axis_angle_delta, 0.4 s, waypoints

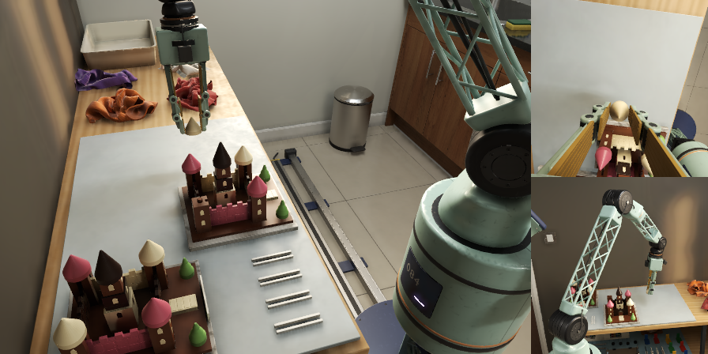R 568 -487 931, 1 15 -99, -100 1 -1, 43. Base. Camera 646 480 1454, -23 -77 -60, -96 28 0

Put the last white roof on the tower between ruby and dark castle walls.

position: 1.3 13.2 4.8; rotation: -0.99 0.10 0.05 4.6; gripper: 4.0
